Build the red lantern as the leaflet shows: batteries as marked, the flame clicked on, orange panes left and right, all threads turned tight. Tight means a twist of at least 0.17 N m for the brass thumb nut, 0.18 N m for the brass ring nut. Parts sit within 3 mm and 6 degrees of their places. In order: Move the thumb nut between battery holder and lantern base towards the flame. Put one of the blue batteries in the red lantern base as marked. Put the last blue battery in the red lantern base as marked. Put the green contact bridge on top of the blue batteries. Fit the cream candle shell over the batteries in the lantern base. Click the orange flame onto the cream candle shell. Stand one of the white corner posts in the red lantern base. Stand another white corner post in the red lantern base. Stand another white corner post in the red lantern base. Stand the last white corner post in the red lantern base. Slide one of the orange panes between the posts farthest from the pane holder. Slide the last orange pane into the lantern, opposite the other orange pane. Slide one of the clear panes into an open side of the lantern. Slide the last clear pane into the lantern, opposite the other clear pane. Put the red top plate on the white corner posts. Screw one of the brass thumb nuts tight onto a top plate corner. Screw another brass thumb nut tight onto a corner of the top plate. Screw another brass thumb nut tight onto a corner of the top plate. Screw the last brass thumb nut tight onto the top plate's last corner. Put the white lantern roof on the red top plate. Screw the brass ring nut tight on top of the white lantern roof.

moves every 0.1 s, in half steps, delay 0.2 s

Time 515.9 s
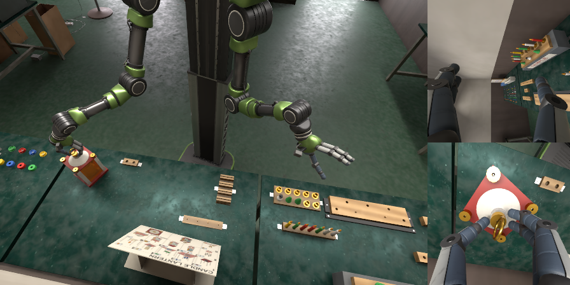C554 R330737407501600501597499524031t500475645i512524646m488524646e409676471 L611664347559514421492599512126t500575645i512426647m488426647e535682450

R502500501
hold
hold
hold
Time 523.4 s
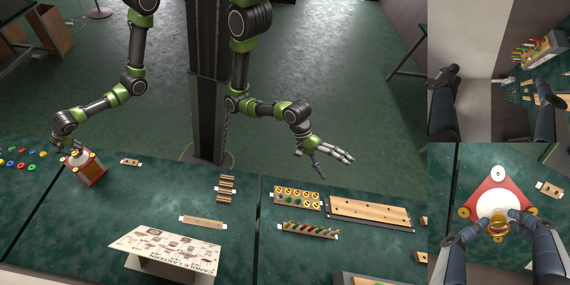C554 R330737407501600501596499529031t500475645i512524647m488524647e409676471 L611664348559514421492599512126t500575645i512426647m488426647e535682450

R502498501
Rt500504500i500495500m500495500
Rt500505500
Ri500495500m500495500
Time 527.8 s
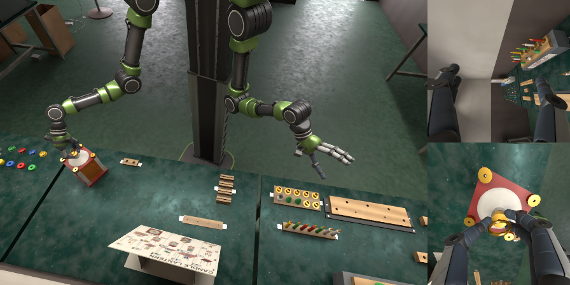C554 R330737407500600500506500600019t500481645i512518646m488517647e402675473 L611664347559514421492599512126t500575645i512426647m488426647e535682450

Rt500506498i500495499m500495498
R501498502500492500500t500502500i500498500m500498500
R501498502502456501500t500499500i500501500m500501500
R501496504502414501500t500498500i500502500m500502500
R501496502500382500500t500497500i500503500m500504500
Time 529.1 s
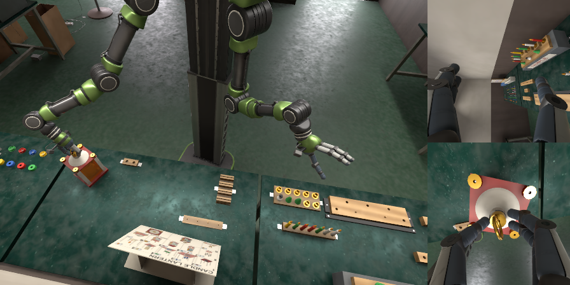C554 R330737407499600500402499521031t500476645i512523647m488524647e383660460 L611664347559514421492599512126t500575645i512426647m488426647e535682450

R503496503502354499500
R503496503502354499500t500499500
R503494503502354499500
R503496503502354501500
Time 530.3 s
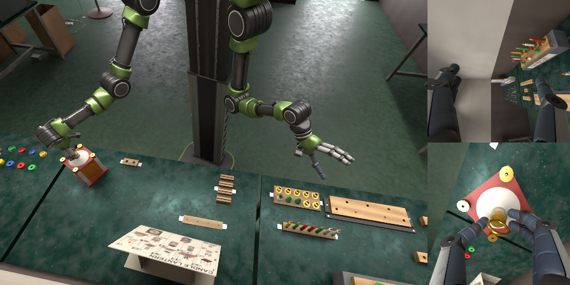C554 R330737407502600499555499417032t500475646i512524647m488524647e395664454 L611664347560514421492599512126t500575645i512426647m488426647e535682450

R501500502499354504500
R501500502499356504500
R499498502497362503500
R498496501497400503500
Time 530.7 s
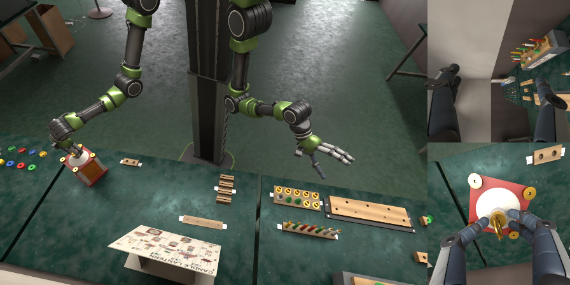C554 R330737407502600501598498481032t500475646i512524647m488524647e405673464 L611664347559514421492599512126t500575645i512426647m488426647e535682450

R496496501497442503500
hold
hold
hold
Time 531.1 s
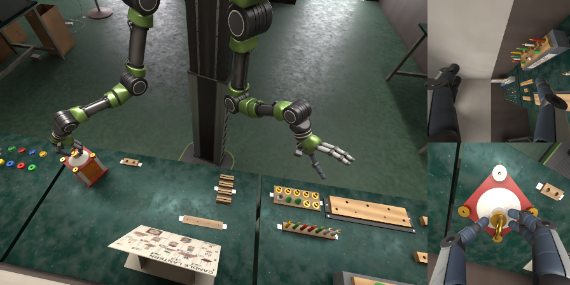C554 R330737407500600501594499533032t500475646i512524647m488524647e409676471 L611664348559514421492599512126t500575645i512426647m488426647e535682450

hold
Rt500504500i500495500m500495500
Rt500505500i500494500m500494500
Rt500505500
R501500502500502500500t500505500i500494500m500494500
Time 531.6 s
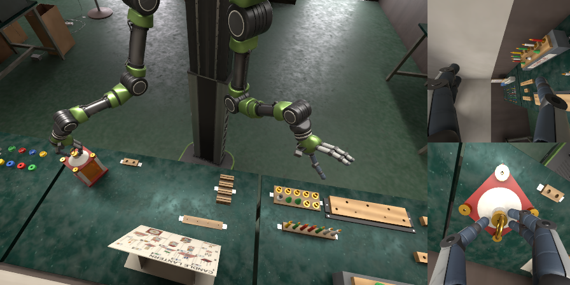C554 R330737407500600500594500535031t500475646i512523647m488524647e409677472 L611664347559514421492599512126t500575645i512426647m488426647e535682450

Rt500505500i500494500m500494500
R501498502500508500500t500500499i500499500m500494500
R499498502500538500500t500503499i500497499m500497499
R499498502500574500500t500507497i500495497m500496497
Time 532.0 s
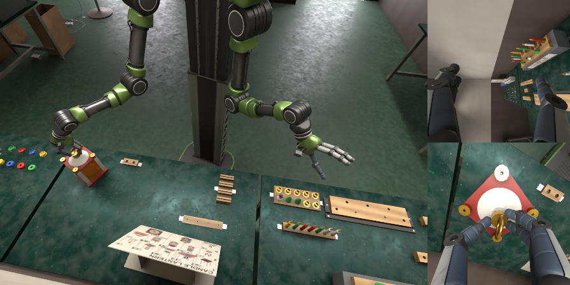C554 R330737407500600500594500534021t500480646i512518647m488518647e409677472 L611664347559514421492599512126t500575645i512426647m488426647e535682450

R498498501500604500500t500510497i500494497m500496497
R497498503499618502500t500508497i500496498m500497498
R499498504499624502500t500507498
R501496504499626502500t500507498i500495499m500496499
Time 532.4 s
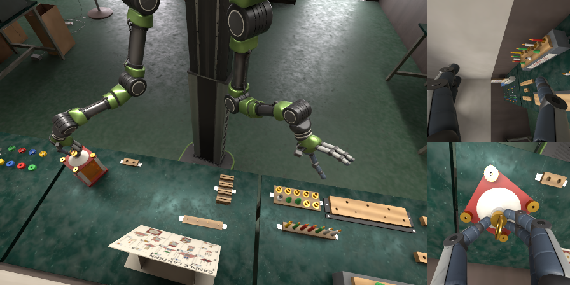C554 R330737407501600500600499504020t500480645i512517647m488516646e408675469 L611664347559514421492599512126t500575645i512426647m488426647e535682450

R501496504501628502500t500507498i500494498m500495498
R501496504502628501500t500508498
R501498504502626501500t500509497i500493498m500494498
R503496505502626501500
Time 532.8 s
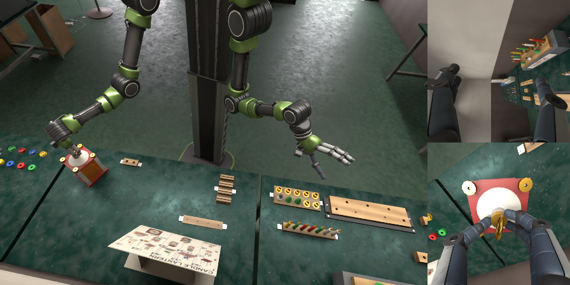C554 R330738407501600499580499441020t500480645i512517647m488517646e402670460 L611664347559514421492599512126t500575645i512426647m488426647e535682450

R503496505502626501500
R503496505502626499500
R503496505501626498500
R503496505501628498500
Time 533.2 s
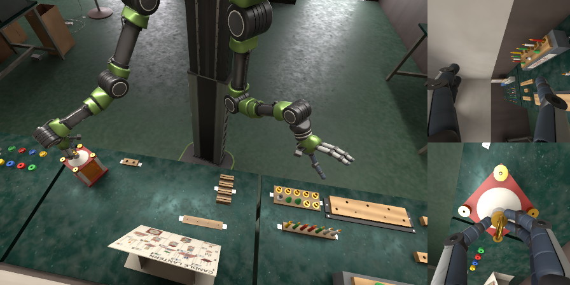C554 R330738407500600499524499403019t500481645i512517647m488517646e393662452 L611664347559514421492599512126t500575645i512426647m488426647e535682450

R503498503501628498500
R503498503501620498500
R503496503502588499500
hold
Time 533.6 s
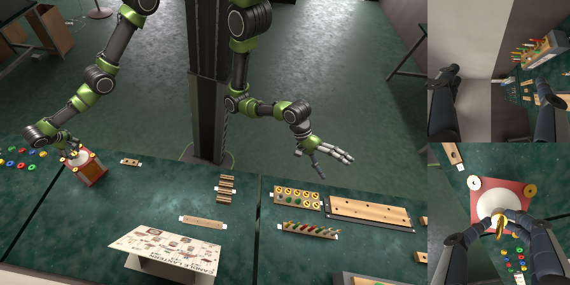C554 R330738407499600499456499410019t500481645i512517647m488517646e382652447 L611664347559514421492599512126t500575645i512426647m488426647e535682450

R503496503501522498500
R503498503
hold
hold
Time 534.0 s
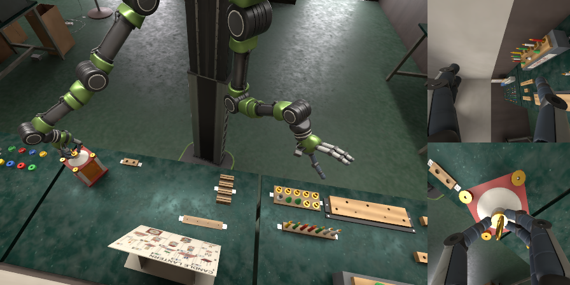C554 R330738407500600500426500432019t500481645i512517647m488517646e378648447 L611664347559514421492599512126t500575645i512426647m488426647e535682450

Rt500506498i500494498m500495499
R501498502500492500500t500502500i500498500m500498500
R501496502500458500500t500499500i500501500m500501500
R502496501500418500500t500498500i500502500m500502500
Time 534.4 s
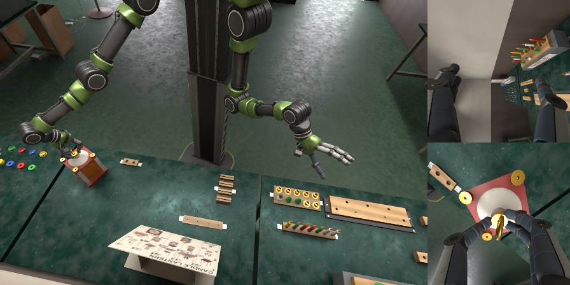C554 R330738407500600500426500433019t500481645i512518647m488517646e378648447 L611664348559514421492599512126t500575645i512426647m488426647e535682450

R502496501499388502500t500497500i500503500m500504500
R502498501499378502500t500496500i500504500m500504500
R503498505502408501500
R503496505502446501500
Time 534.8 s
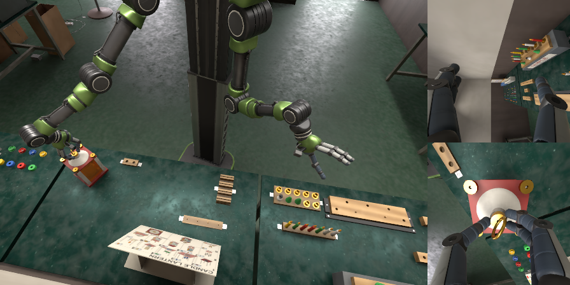C554 R330738407500600499460499409025t500477645i512520647m488520647e381651447 L611664347560514421492599512126t500575645i512426647m488426647e535682450

R503496505502476501500i500502500m500502500
R501498502m500502500
hold
hold
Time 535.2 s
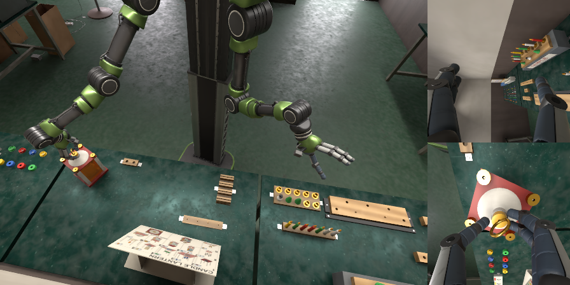C554 R330737407500600500490500400030t500475645i512523647m488522647e387656448 L611664347559514421492599512126t500575645i512426647m488426647e535682450

Rt500504500i500495499m500496500
Ri500494499m500495500
R499498502t500504500m500495500
R499498502500502500500t500504500i500495500m500495500
Rt500504500i500496500m500495500
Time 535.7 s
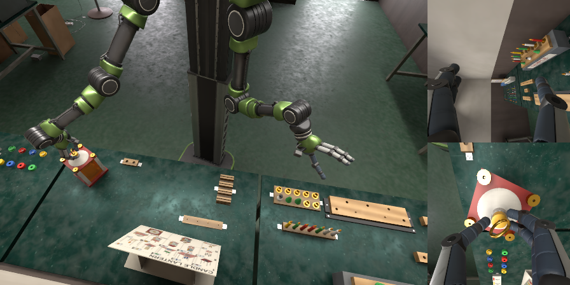C554 R330737407500600500491500400026t500478645i512521647m488521647e387656448 L611664347559514421492599512126t500575645i512426647m488426647e535682450

R501498502500510500500t500499500i500501500m500495500
R501498502500540500500t500502499i500499499m500498499
R503498503500576500500t500505498i500496498m500497498
R503498503500606500500t500508497i500494498m500495497
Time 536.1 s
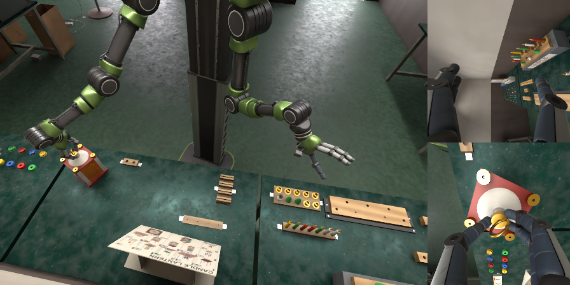C554 R330737407500600500490500401021t500480646i512518647m488517647e387656448 L611664347559514421492599512126t500575645i512426647m488426647e535682450

R503498503500622500500t500507498i500496499m500496498
R503496503500628500500m500496499
R503496503501630498500
R503496503501630498500t500507498i500496499m500495499
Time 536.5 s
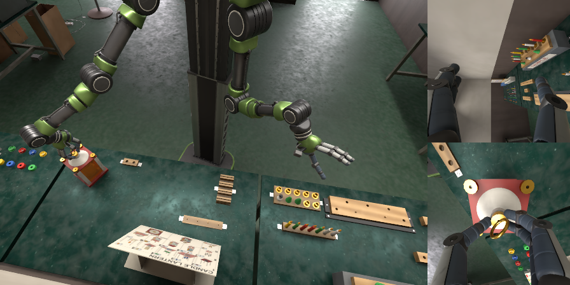C554 R330738407499600500445500416020t500480645i512517646m488517646e381650447 L611664347559514421492599512126t500575645i512426647m488426647e535682450

R504496501499630498500t500508498i500495499m500494498
R504498501498630499500t500507498i500496499m500495498
R504498501498630499500t500506498
R504498501498630499500t500507498
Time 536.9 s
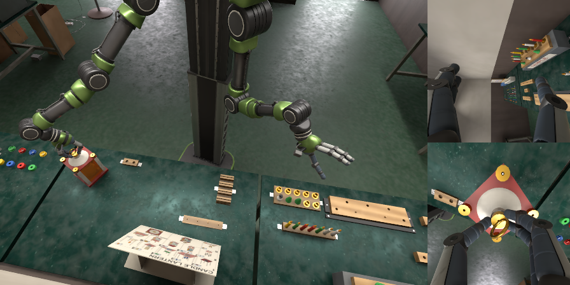C554 R330738407499600500404499472019t500480645i512517646m488517646e378652452 L611664347559514421492599512126t500575645i512426647m488426647e535682450

R504498501498630499500t500506498m500496499
R502498501499630498500i500497499
R502498501499624498500i500496499m500495499
R502498501496592499500t500507498
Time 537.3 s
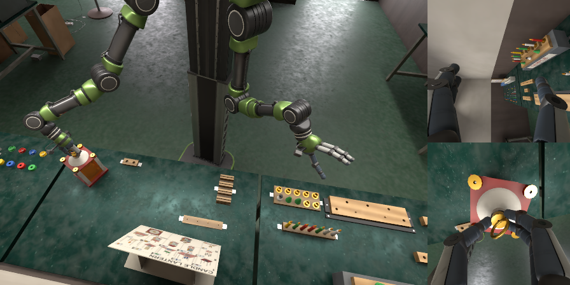C554 R330738407499600501409499541019t500480645i512517646m488517646e385662461 L611664348559514421492599511126t500575645i512426647m488426647e535682450

Rt500506498i500496499
R504498501498522499500t500505499
Ri500496499
R502498501500502500500
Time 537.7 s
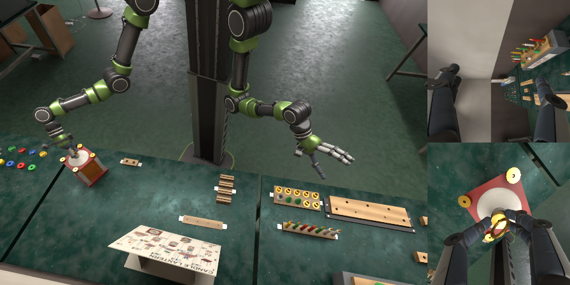C554 R330738407500600500444500583020t500481645i512518646m488518647e392669468 L611664348559514421492599512126t500575645i512426647m488426647e535682450

hold
Rt500507497i500494498m500493497
Rt500515494i500488496m500487495
Rt500522489i500482493m500481492
R501500502t500522490
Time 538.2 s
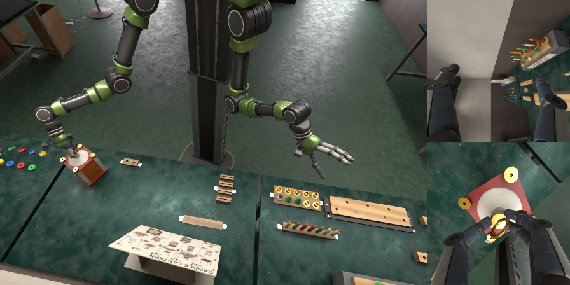C554 R330738407500600500447500585020t500481645i512518646m488518647e393669468 L611664347559514421492599512126t500575645i512426647m488426647e535682450

R501500502500502500500t500522490i500481492m500481492
Rt500524488i500478491m500478491
Rt500527485i500476489m500476489
R501502502t500530484i500474488m500474488
R501502502498506499500
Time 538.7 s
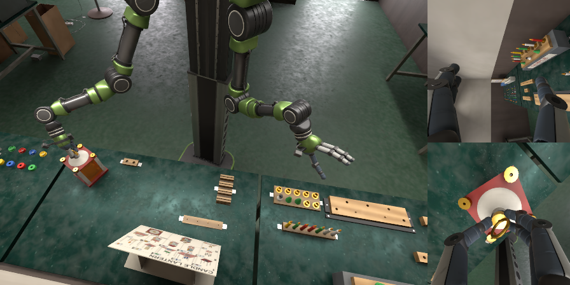C554 R331738407500600500447499585017t500482644i512517646m488517646e393669468 L611664347559514421492599512126t500575645i512426647m488426647e535682450

R501502502498524499500
R501502502498544499500
R501502502498562499500
R502500501498568499500
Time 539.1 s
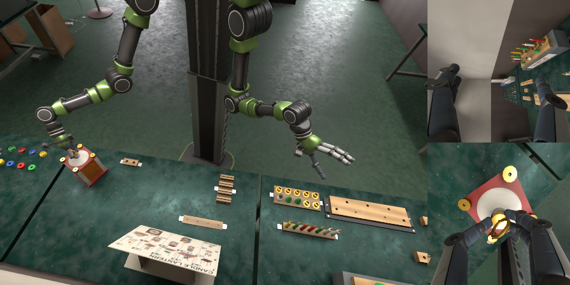C554 R331738407499600500450499587017t500483644i512517646m488517646e394670469 L611664347559514421492599512126t500575645i512426647m488426647e535682450

R501500502498552499500
R501500502498532499500
hold
hold
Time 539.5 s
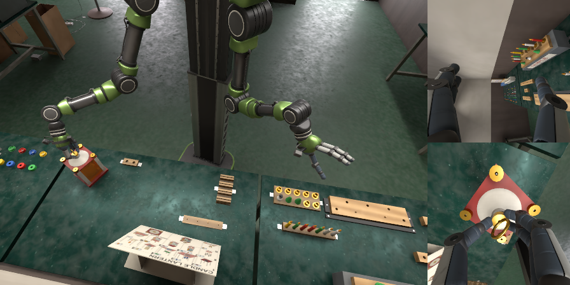C554 R330738407499600500481500598017t500483644i512517646m488517646e399673471 L611664347559514421492599512126t500575645i512426647m488426647e535682450

hold
hold
R503502503499512498500
R503502503499518498500
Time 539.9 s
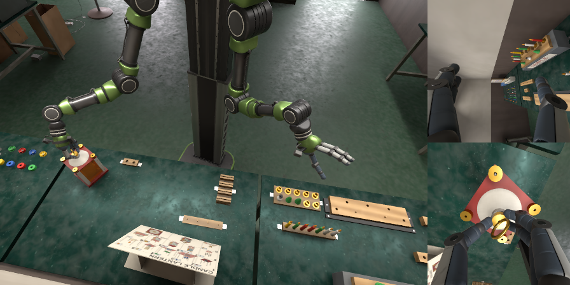C554 R330738407499600500484500599017t500483644i512517646m488517646e399673472 L611664347559514421492599512126t500575645i512426647m488426647e535682450

hold
hold
hold
hold
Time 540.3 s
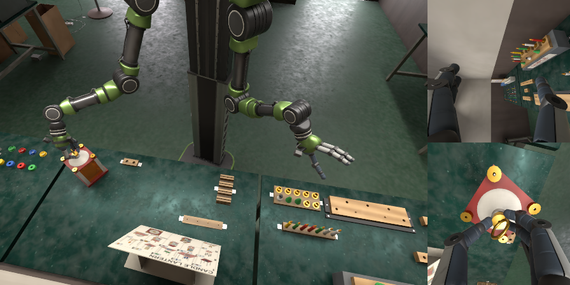C554 R330738407499600500490500600017t500483644i512516646m488517646e400674472 L611664347559514421492599512126t500575645i512426647m488426647e535682450

hold
hold
R502502501498504499500
hold
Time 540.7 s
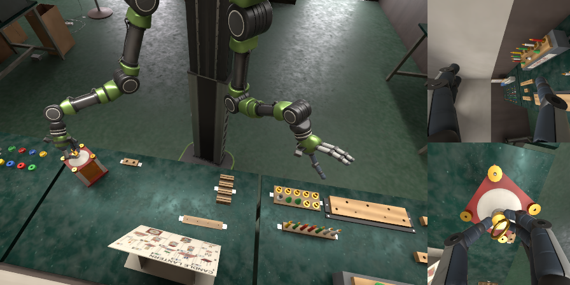C554 R331738407500600500491500600017t500483644i512517646m488517646e400674472 L611664347559514421492599512126t500575645i512426647m488426647e535682450

hold
R502500501
R501498502
R501496502
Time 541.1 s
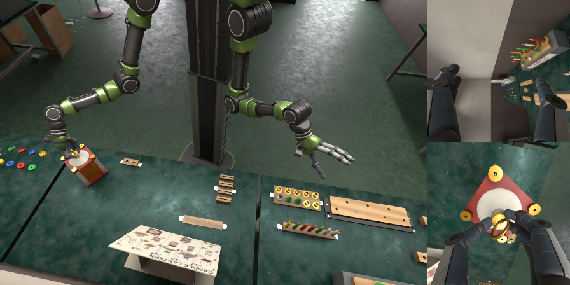C554 R331738407499600500492500600017t500483644i512517646m488517646e401674472 L611664348559514421492599512126t500575645i512426647m488426647e535682450

R501494502
R499490502
R499488502
R500486500
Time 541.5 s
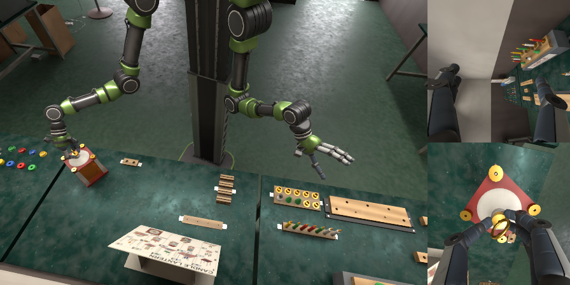C554 R331738407500600500492500600017t500483644i512517646m488517646e401674473 L611664347559514421492599512126t500575645i512426647m488426647e535682450

hold
R500484500t500529485i500474487m500473487
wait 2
R502486501
R504486501500500500500
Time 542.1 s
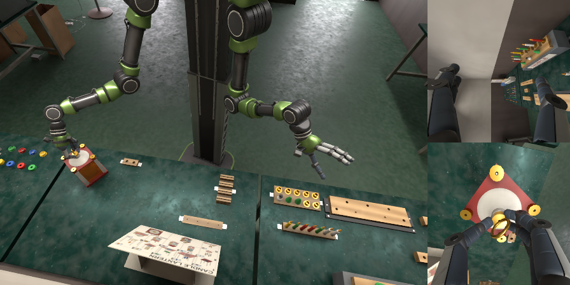C554 R331738407500600500493500600017t500483644i512517646m488517646e401674473 L610664347559514421492599512126t500575645i512426647m488426647e535682450

hold
hold
hold
R501488502
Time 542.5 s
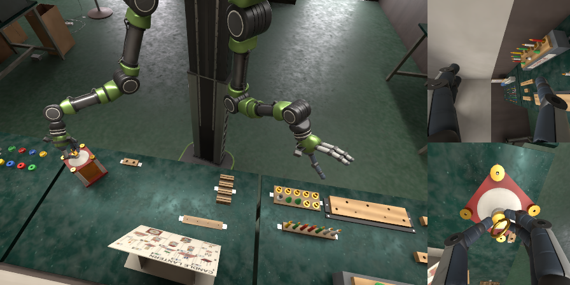C554 R330737407500600500493500600017t500483644i512517646m488517646e401674473 L610664347559514421492599512126t500575645i512426647m488426647e535682450

R501486502
R501484502
hold
R504482501
R504482501500498500500
R508488502500492500500t500527486i500473486
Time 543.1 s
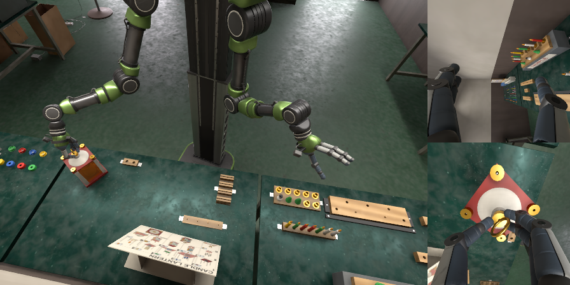C554 R330737407500600500493500600016t500483644i512517646m488516646e401674473 L610664347559514421492599512126t500575645i512426647m488426647e535682450

R508496500500484500500t500525486i500476489m500477489
R512496501500478500500
R516496502502470501500
R522498504502462501500
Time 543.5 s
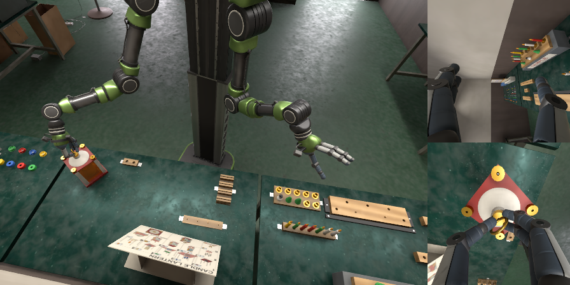C554 R331735406501600499488501599009t500488642i512514646m488514645e400674472 L611664348559514421492599512126t500575645i512426647m488426647e535682450

R526498503502456501500
R528500504500454500500
R528502504500454500500
R528504504500454500500
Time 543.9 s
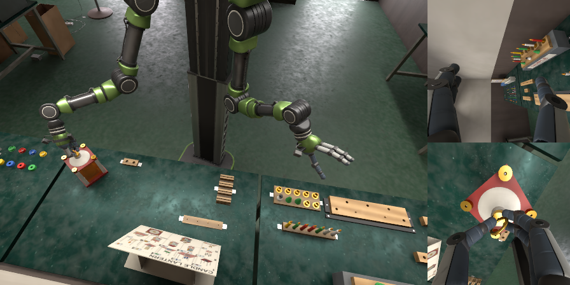C554 R333735406500600500469500595009t500488642i512514646m488514645e399673472 L610664347559514421492599512126t500575645i512426647m488426647e535682450

R526504503500458500500
R526506503500464500500
R522508504500472500500
R519508505502480499500
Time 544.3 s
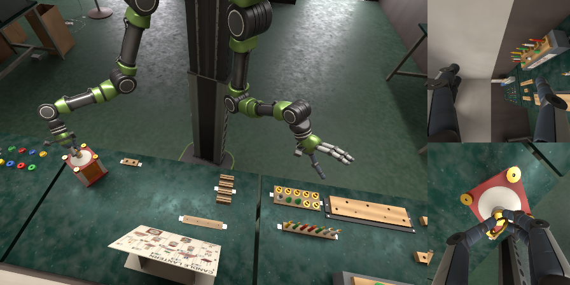C554 R335734406500600499447500585009t500488642i512514646m488514645e398672470 L611664348559514421492599511126t500575645i512426647m488426647e535682450

R517512507
R515514506
R513516506501498498500
R513520506
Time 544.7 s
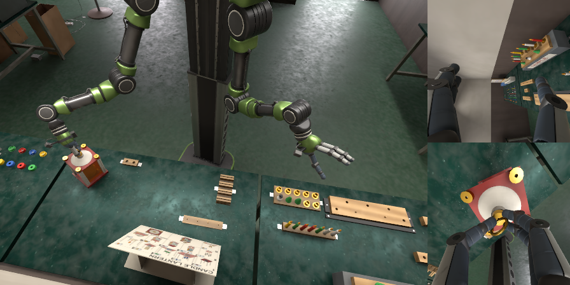C554 R337734406499600500439500579009t500488642i512514646m488514646e397672470 L611664348559514421492599512126t500575645i512426647m488426647e535682450

R512522508
R512524508
R512526508
R514528508
R514530508
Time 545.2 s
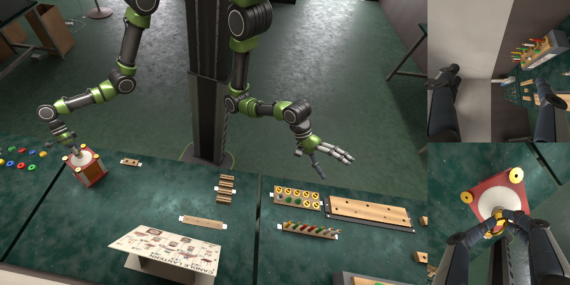C554 R336734406499600499439500579009t500488642i512514646m488514646e397671469 L611664348559514421492599511126t500575645i512426647m488426647e535682450

R516532509
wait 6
R516530511
R514530508
R512530508
R509528505
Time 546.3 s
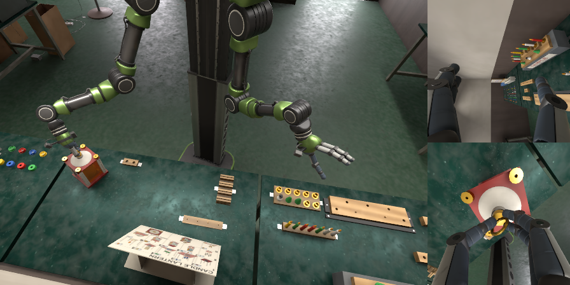C554 R336734406498600499438500579009t500488642i512515646m488515646e396671469 L611664348559514421492599511126t500575645i512426647m488426647e535682450

R510526503
R508524502
R506522500
R504520499
